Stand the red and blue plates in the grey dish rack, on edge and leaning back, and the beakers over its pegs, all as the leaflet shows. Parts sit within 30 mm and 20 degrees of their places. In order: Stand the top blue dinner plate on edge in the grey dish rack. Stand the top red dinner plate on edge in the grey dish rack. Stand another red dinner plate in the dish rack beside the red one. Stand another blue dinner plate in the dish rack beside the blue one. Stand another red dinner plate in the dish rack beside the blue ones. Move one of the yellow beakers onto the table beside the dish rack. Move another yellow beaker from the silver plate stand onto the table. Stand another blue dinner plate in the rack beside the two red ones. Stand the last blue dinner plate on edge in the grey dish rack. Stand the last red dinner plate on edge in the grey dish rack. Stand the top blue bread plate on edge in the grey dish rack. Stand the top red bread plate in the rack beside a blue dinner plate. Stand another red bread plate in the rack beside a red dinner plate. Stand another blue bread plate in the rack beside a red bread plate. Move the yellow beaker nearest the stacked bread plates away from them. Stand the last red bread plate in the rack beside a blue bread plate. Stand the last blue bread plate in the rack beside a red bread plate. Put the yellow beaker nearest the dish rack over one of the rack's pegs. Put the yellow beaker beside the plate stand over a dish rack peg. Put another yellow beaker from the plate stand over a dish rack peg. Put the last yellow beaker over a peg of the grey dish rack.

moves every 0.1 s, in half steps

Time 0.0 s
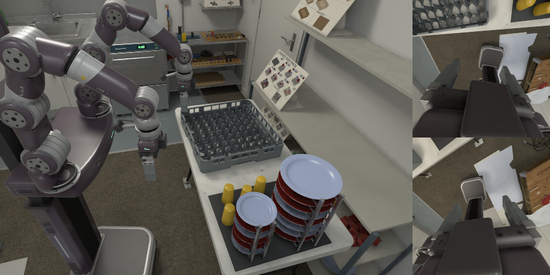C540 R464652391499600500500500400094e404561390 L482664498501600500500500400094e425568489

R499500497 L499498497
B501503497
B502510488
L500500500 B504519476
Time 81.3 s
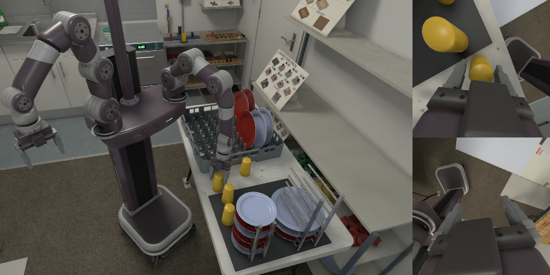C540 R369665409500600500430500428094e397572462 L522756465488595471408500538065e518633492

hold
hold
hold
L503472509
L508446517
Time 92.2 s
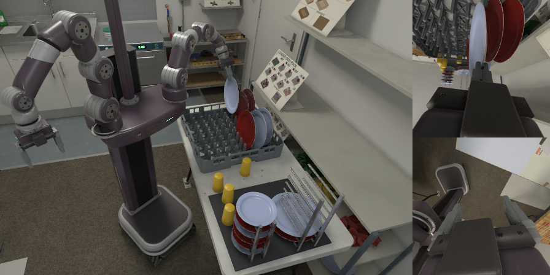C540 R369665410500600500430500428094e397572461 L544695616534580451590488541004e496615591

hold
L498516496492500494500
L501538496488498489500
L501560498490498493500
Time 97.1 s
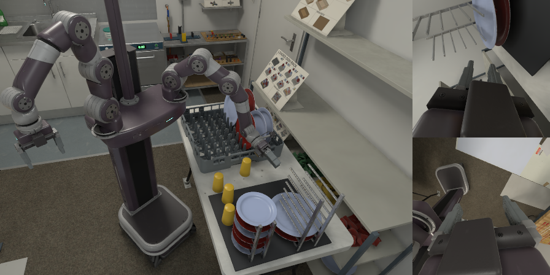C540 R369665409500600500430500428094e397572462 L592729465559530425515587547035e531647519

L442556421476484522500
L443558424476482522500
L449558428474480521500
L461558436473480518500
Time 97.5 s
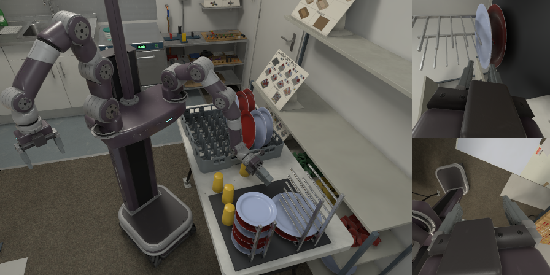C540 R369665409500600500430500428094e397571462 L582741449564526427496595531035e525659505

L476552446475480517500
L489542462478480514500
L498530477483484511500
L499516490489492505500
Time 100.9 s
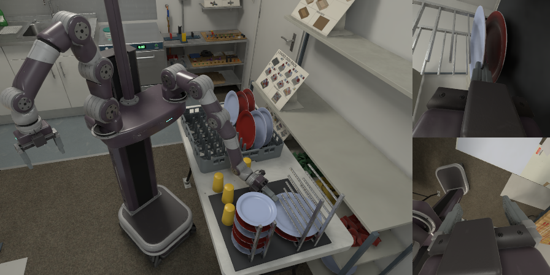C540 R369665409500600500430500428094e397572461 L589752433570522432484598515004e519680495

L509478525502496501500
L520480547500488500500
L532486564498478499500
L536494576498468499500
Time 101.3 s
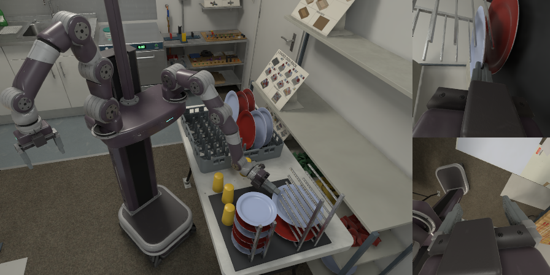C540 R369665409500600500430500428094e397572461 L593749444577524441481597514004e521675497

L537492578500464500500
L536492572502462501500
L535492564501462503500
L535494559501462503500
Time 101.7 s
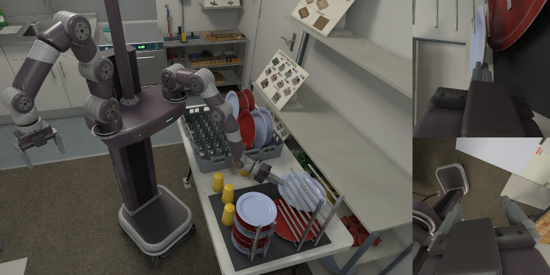C540 R369665409500600500430500428094e397572461 L600749457589526461476597510004e522672498

L534492554502462501500
L529484543503468509500
L526474534505478518500
L530452542507494514500
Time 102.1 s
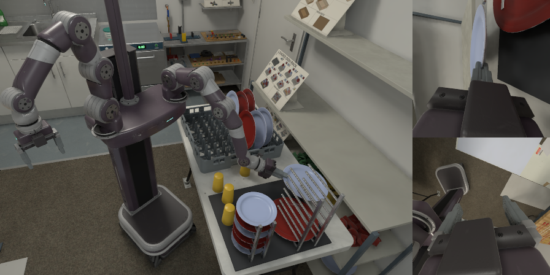C540 R369665409500600500430500428094e397571461 L607745467592536483465593507004e524666496

L536434558511506505500
L532422574516514498500
L522422582518518495500
L512424587517520492500
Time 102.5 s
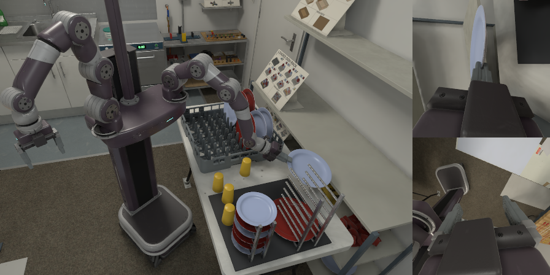C540 R369665409500600500430500428094e397572461 L613731482589539477466591522004e529649507

Re500502500 L504424589517520492500e502430576
L495426590516522494500
L489428589516522494500
L485430591517522492500
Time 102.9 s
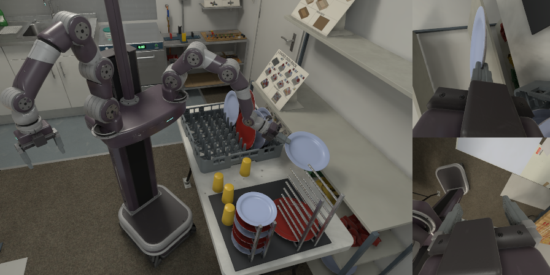C540 R369665409500600500430500428094e397572462 L612718498586539468473589536004e529634523

L481432590517522492500
L477434593517522492500
L474434593516522491500
L470436593517524489500
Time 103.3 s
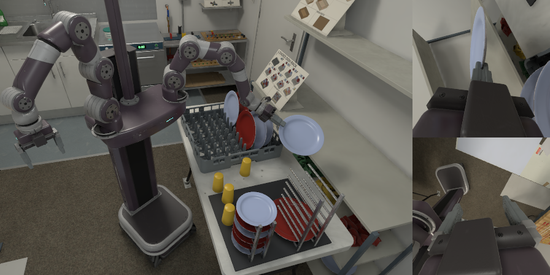C540 R369665409500600500430500428094e397572462 L606703519582540458485584552004e525621539

L468438592518524491500
L466440590518524491500
L464440591518524491500
L459442588520522492500
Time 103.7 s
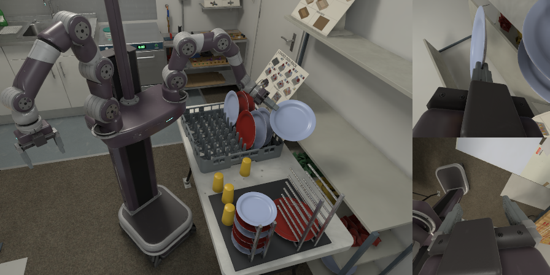C540 R369665410500600500430500428094e397572462 L600693536576542451498577563004e518611553

L456442588522522493500
L451442588522524493500
L450444587521524494500
L446446584521524494500
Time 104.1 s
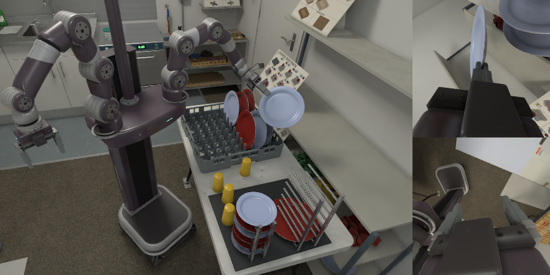C540 R369665410500600500430500428094e397572462 L588681556569548445514565575004e510602562

L444446585522524493500
L439450582524526492500
L434452581526526493500
L432454580526526493500
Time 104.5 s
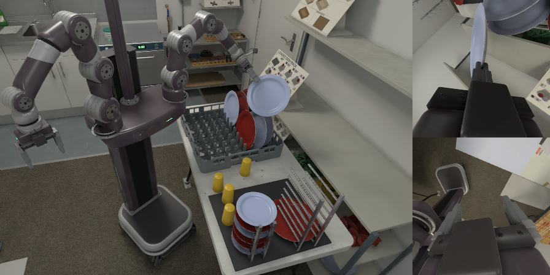C540 R369665410500600500430500428094e397572462 L577672571562554443529552581004e501596568

L429460578526526493500
L428472572528528494500
L429482568529528493500
L429498563526530493500
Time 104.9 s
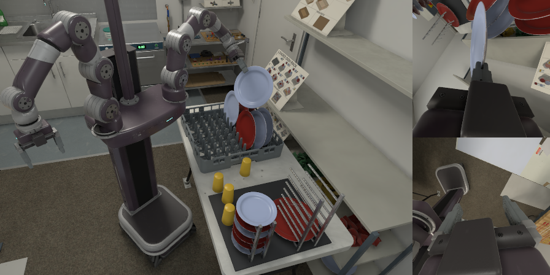C540 R369665410500600500430500428094e397572462 L560666588552564444549531582004e494594572

L432512558526530493500
L437524552524530492500
L440534547524530492500
L442544543524530492500
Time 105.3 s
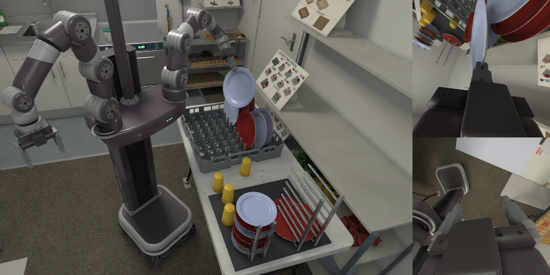C540 R369665410500600500430500428094e397572462 L547672599544572446566515573003e491596578

L446552538524530489500
L449556533522532488500
L454558529521532490500
L462560525519532489500
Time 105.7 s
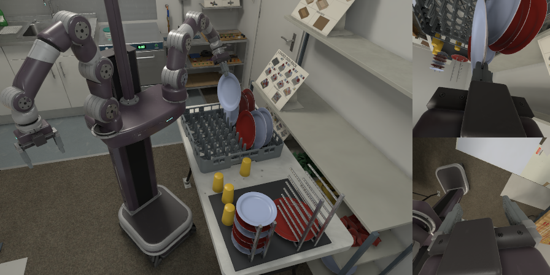C540 R369665410500600500430500428094e397572462 L537684607538577449582498558003e489601583

L469562518517532489500
L478554512514526490500
L487542506510520492500
L492522502508512496500
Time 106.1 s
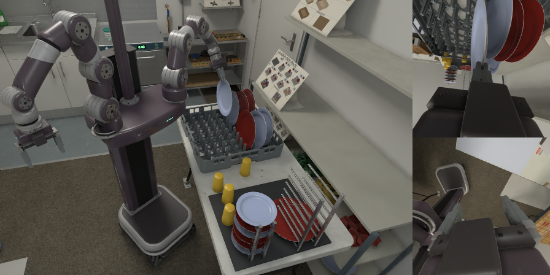C540 R369665410500600500430500428094e397572462 L532695609534580450590488542003e490607587

L497506498
hold
hold
L501496498498500499500
hold
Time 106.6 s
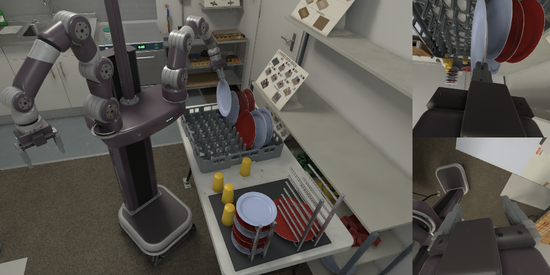C540 R369665410500600500430500428094e397572462 L532695609533580450590488541003e490607587

hold
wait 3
L499498494
L500496493
hold
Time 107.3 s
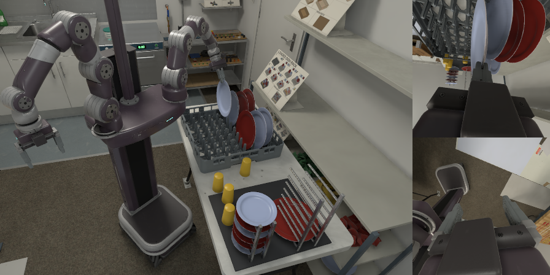C540 R369665410500600500430500428094e397572462 L532695609534580450590487541003e490607587

hold
L499498497
hold
L501498498497500498500
L506494502487502494500
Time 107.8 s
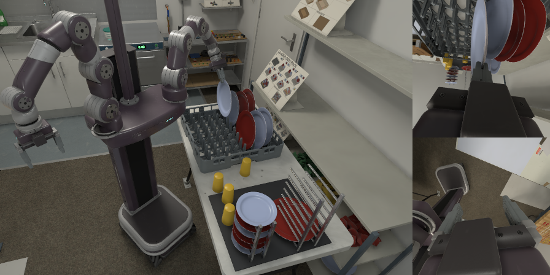C540 R369665410500600500430500428094e397572462 L533695609534579449590487541003e490607587

L508500506479502491500
L508522506481502492500
L508546503489500495500
L507566500496500499500
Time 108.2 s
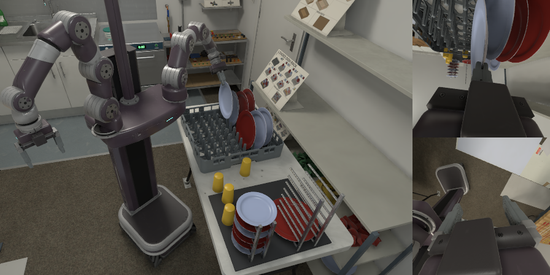C540 R369665410500600500430500428094e397572462 L534701610537571440590488541003e491616594

L506572499498500503500
L506566499498500506500
L509556501498498506500
L511544502499498504500
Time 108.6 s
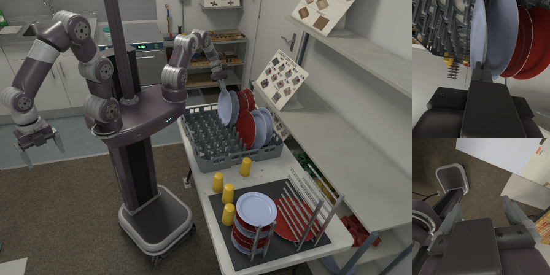C540 R368665410500600500430500428094e397572461 L535715610532571438591495541003e495627599

L509528501502498501519
L507512500
hold
L501498498
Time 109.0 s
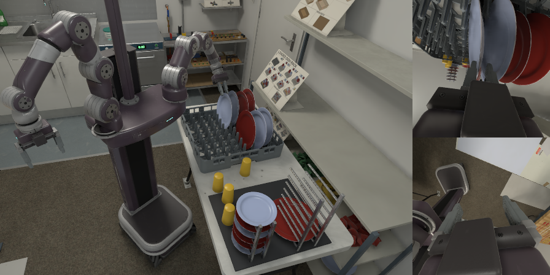C540 R369665410500600500430500428094e397572462 L536718610532572438591495541022e496630599

hold
hold
hold
L489476517
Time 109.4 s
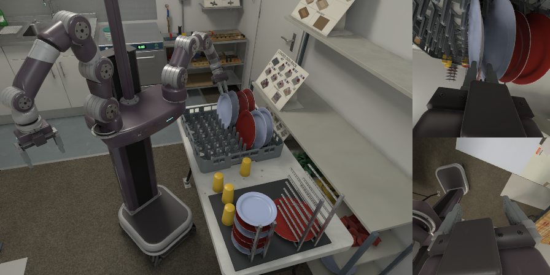C540 R369665410500600500430500428094e397572462 L536717611533572438591494542022e495630599

L487452530
L513434516495492497500
L549432487488484492500
L579444457486484493500
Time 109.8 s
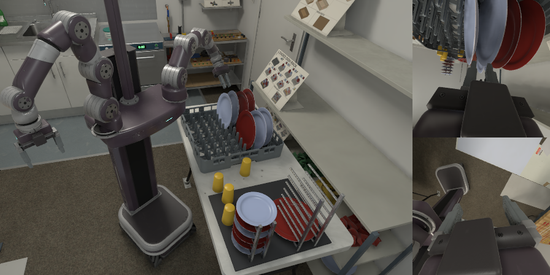C540 R368665410500600500430500428094e397572462 L539706613538569438588494547022e494625599

L592464437486488493500
L595480426487490494500
L591490424486492496503
L589494420486492496500
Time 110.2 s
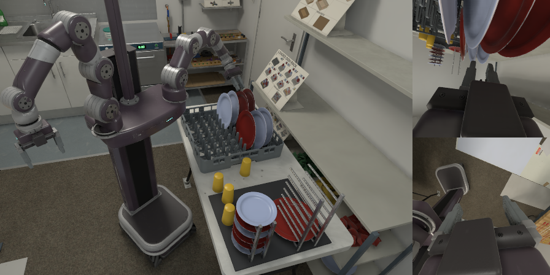C540 R369665410500600500430500428094e397572462 L561701598545560434584496554025e503622592

L587498416488492497500
L584498414487492498500
L580500412487492498500
L580502409487490498500
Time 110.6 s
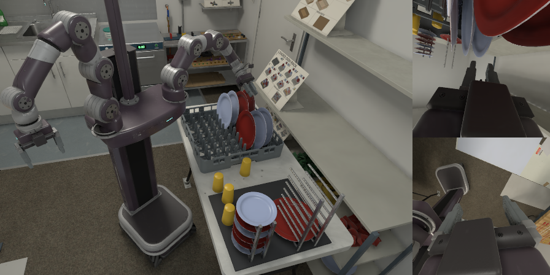C540 R369665410500600500430500428094e397572462 L578701581550554432581500559025e512623585

L578500408487490501500
L572500406487492501500
L569500404487492501503
L565500399486490503500
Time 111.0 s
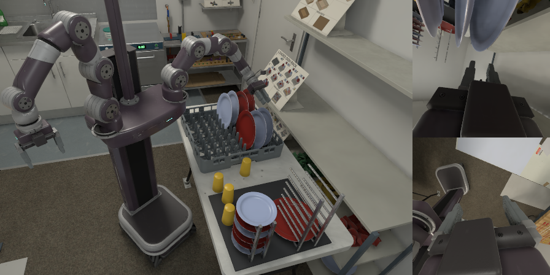C540 R369665410500600500430500428094e397572462 L594701561553548430577507563028e521625575

L561500397485490504500
L554502394484490506500
L547506392486490507500
L540510390484488509500
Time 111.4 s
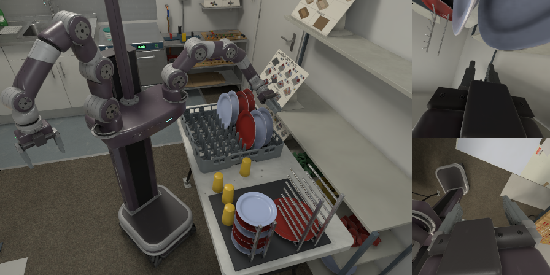C540 R369665410500600500430500428094e397572462 L605702540555543429572518567028e528626564

L534512388483488511500
L525516387482488512500
L516522386481488514503
L505530388480486516500
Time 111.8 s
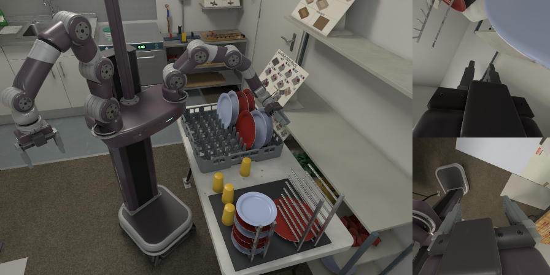C540 R369665410500600500430500428094e397572462 L610705519557540428565531569031e533629551

L494538390482486517500
L484548394481486518500
L476552395480486520500
L469554398478486522500
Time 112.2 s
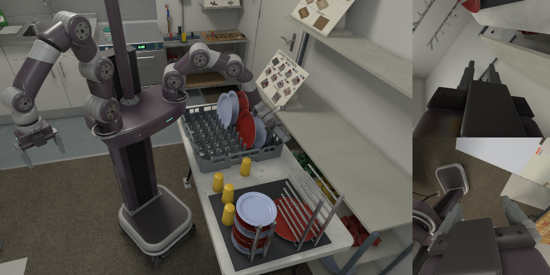C540 R369665409500600500430500428094e397572462 L608715494559537428552551569031e535635538

L463556401478486522500
L459558406479486524500
L455558408479486524500
L450558409479486524500
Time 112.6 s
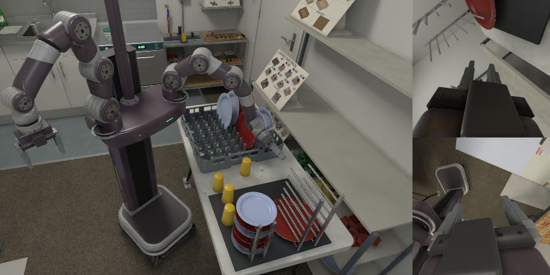C540 R369665409500600500430500428094e397572462 L600727474560535428535569563031e534644524

L447558410478486526500
L446556411478484526500
L444558415477484528500
L443560419477484528500
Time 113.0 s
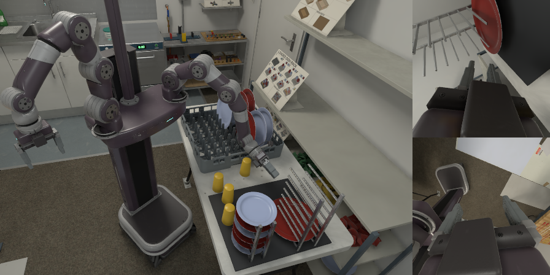C540 R369665409500600500430500428094e397572462 L590739456561535429514583553031e530653510

L444558425475484527500
L449558435473482526500
L458558448475480524500
L468556465474480521500
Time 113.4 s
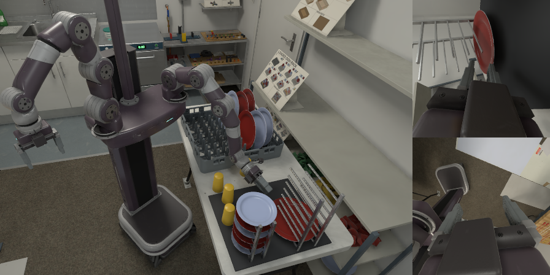C540 R369665409500600500430500428094e397572462 L582749444563534430495592539031e524665499

L480550480473480518500
L493542493477482516500
L499530502482486512500
L501516503489492505500
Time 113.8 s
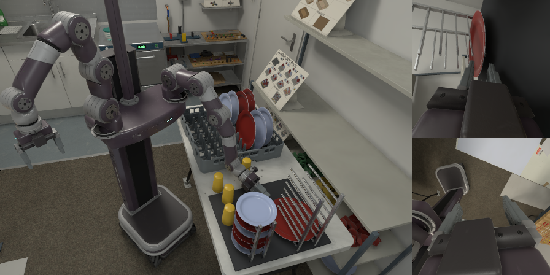C540 R369665409500600500430500428094e397572462 L580758441568529433479596521031e520676496

L498506503496496502500
hold
hold
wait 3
L501498503
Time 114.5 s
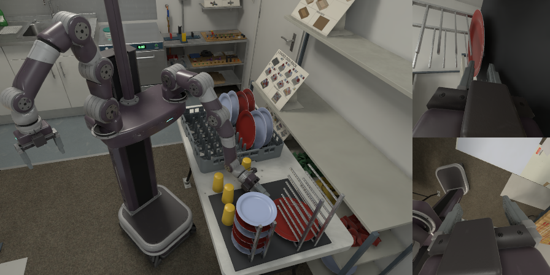C540 R369665409500600500430500428094e397572462 L580759442569529434479596520031e519678496

L499498504
L499498504
hold
hold
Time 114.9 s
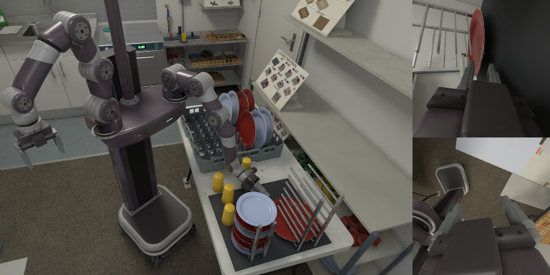C540 R369665409500600500430500428094e397572462 L580759442569529434479596520031e519678496

L513506487500500500488
L528512476
L530514472
L527510474
